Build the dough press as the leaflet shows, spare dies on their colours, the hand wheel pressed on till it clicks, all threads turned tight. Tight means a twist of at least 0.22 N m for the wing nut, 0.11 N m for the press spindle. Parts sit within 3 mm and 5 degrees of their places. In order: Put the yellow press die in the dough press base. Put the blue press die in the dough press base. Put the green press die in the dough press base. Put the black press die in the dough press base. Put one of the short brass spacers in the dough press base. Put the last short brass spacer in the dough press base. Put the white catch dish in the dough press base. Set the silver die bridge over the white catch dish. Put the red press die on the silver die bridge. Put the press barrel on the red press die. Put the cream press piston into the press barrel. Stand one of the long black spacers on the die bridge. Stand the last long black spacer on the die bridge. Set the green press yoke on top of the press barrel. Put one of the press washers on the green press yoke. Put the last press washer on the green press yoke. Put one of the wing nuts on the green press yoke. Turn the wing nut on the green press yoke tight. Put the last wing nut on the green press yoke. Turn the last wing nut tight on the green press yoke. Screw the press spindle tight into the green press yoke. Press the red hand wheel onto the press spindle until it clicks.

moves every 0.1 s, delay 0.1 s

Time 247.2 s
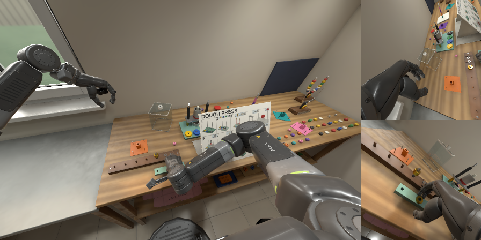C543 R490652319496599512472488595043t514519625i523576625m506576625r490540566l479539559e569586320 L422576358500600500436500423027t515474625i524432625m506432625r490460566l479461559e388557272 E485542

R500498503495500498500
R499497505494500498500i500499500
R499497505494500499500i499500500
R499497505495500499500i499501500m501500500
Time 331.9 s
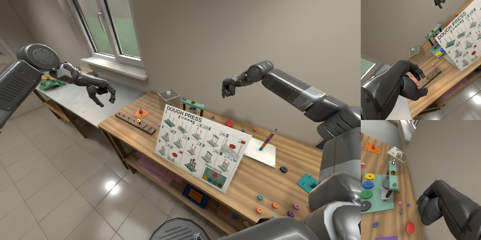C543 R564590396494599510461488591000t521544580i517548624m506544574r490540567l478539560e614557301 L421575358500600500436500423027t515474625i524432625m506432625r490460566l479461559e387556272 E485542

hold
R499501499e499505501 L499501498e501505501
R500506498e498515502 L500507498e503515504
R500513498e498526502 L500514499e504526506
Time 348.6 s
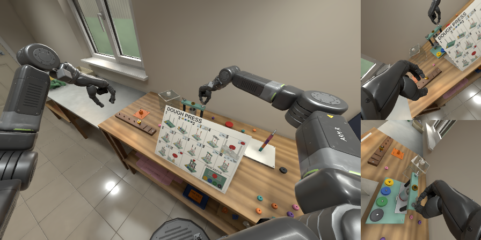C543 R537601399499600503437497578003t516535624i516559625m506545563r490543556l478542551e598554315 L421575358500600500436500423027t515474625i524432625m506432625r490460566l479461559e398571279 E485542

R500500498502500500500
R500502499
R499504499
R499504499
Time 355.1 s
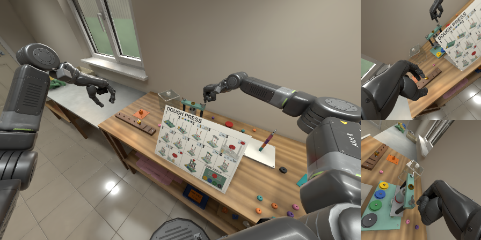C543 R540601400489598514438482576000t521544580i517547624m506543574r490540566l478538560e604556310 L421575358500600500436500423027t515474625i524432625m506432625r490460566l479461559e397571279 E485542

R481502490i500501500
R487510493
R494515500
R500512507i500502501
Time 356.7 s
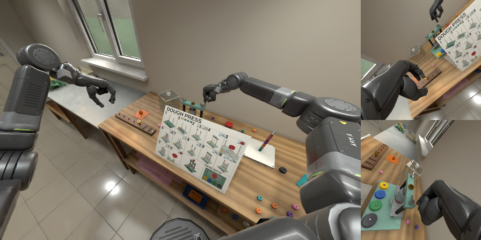C543 R539601400489598514438482576000t521544580i517547624m506543574r490540566l478538560e604556311 L421575358500600500436500423027t515474625i524432625m506432625r490460566l479461559e397572279 E485542

R482502489
R488510493
R495515500
R500513507
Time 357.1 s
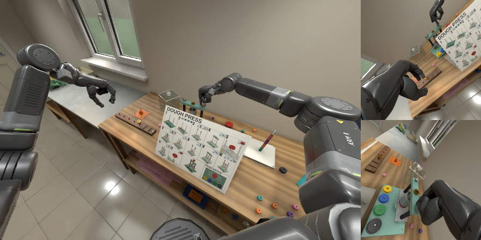C543 R533603398489598514438482576000t521544580i517547624m506543574r490540566l478538560e603556312 L421575358500600500436500423027t515474625i524432625m506432625r490460566l479461559e398572279 E485542

R504505512
R509500513i500502501
R513499510
R518500505i499503501
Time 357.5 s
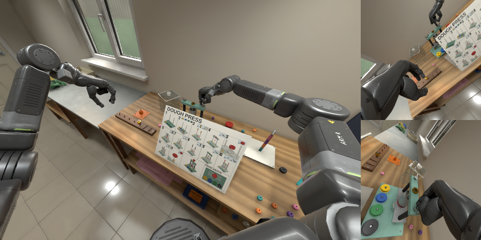C543 R535606402489598514437483576000t521544581i518546624m506543574r490540566l478538560e601558314 L421575358500600500436500423027t515474625i524432625m506432625r490460566l479461559e398572279 E485542

R520500498i499502501
R517499491
R512497486
R504491490i500498499
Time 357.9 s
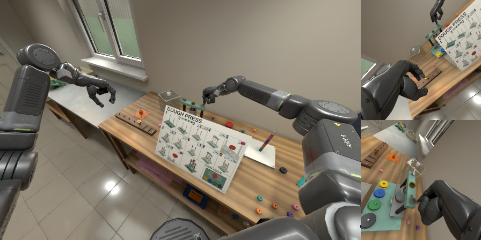C543 R541606401489598514438482576000t521544581i517551625m506543574r490540566l478538560e603559311 L421575358500600500436500423027t515474625i524432625m506432625r490460566l479461559e398572279 E485542

R498485497500500500500i500497499e500492500
R489483499
R483487497
R480494492i500501500
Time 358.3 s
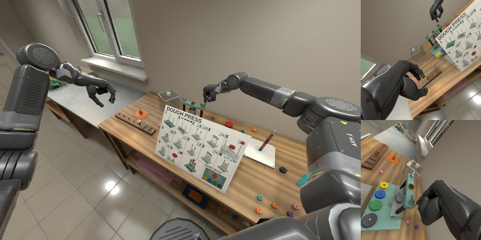C543 R539601400489598514438482576000t521544581i517547624m506543574r490540566l478538560e604556310 L421575358500600500436500423027t515474625i524432625m506432625r490460566l479461559e397571279 E485542

R481502490
R488510493
R495515500
R501512507i500502501
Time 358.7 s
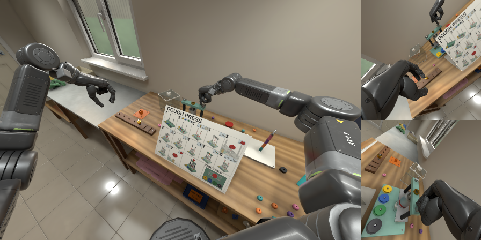C543 R534603398489598514438482576000t521544580i518546624m506543574r490540566l478538560e603556312 L421575358500600500436500423027t515474625i524432625m506432625r490460566l479461559e398571279 E485542

R503505511
R508500512i500502501
R513500511i499503501
R518500506i499504501
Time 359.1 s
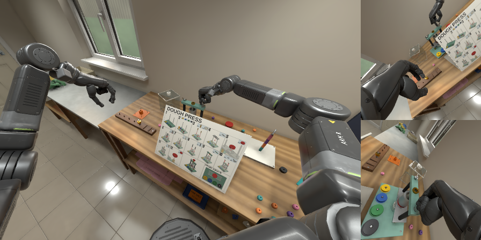C543 R535605402489598514437482576000t521544581i518546624m506543574r490540566l478538560e601558314 L421575358500600500436500423027t515474625i524432625m506432625r490460566l479461559e398571279 E485542

R520500499i499503501
R517499490
R512497485i499500500
R504491490e506493496
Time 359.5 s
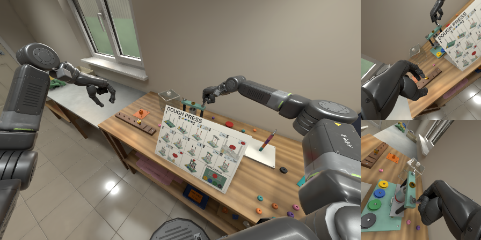C543 R541606401489598514438482576000t521544581i516554626m506543574r490540566l478538560e603559311 L422575358500600500436500423027t515474625i524432625m506432625r490460566l479461559e398571279 E485542

R498484498i500496499
R489483500i501493498
R483488497
R480495492
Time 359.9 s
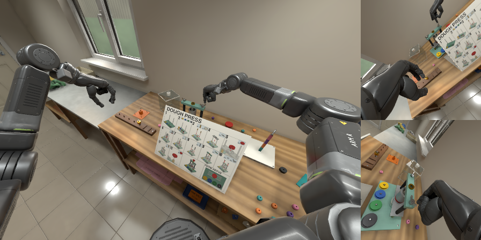C543 R539602400489598514438482576000t521544581i517549625m506543574r490540566l478538560e604556311 L421575358500600500436500423027t515474625i524432625m506432625r490460566l479461559e397571279 E485542

R481502490
R487510493
R494515499i500501500
R501512507
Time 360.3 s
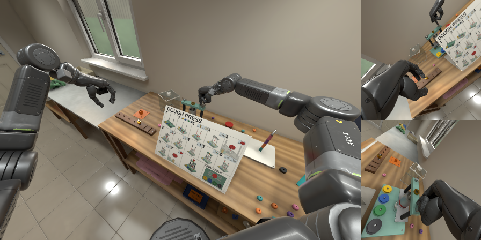C543 R533604398489598514438482576000t521544581i517547624m506543574r490540566l478538560e603556312 L421575358500600500436500423027t515474625i524432625m506432625r490460566l479461559e398572279 E485542

R505505512i500502501
R509501513i500502501
R513500511
R518500505i499504501
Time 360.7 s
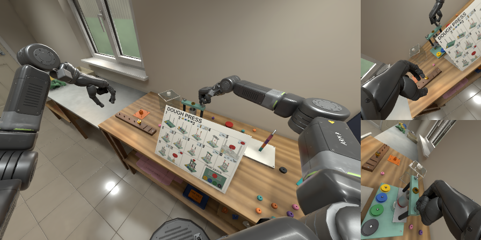C543 R535606402489598514438482576000t521544581i518546624m506543574r490540566l478538560e601558314 L421575358500600500436500423027t515474625i524432625m506432625r490460566l479461559e398571279 E485542

R519499499i499503501
R514499497
Ri499501500
R502498498i500498499
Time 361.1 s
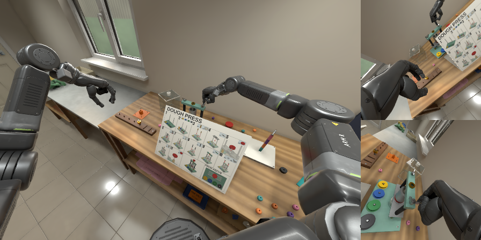C543 R540606402489598514438482576000t521544581i517551626m506543574r490540566l478538560e602559312 L421575358500600500436500423027t515474625i524432625m506432625r490460566l479461559e398571279 E485542

Ri500497499
Ri500499500
R500498497
R502498492i500499500
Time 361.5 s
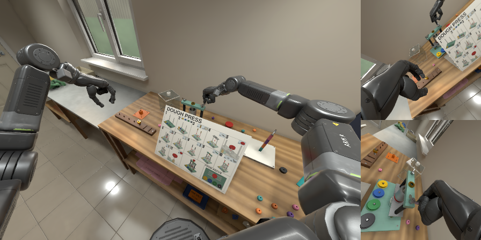C543 R541606402489598514438482576000t521544581i517549625m506543574r490540566l478538560e603559312 L421575358500600500436500423027t515474625i524432625m506432625r490460566l479461559e398571279 E485542

R504498487
R502492490i500496499e506493496
R497485497i500495498
R490482500
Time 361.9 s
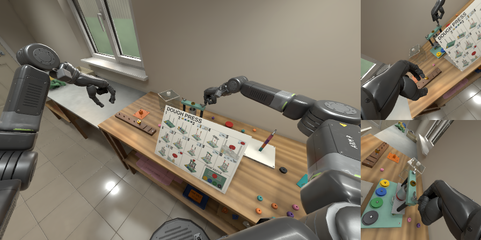C543 R542605399489598514438482576000t521544581i517550625m506543574r490540566l478538560e605558309 L421575358500600500436500423027t515474625i524432625m506432625r490460566l479461559e397571279 E485542

R483487498i500496499
R480495493i500499500
R480502490i500501500
R487509493i500502501
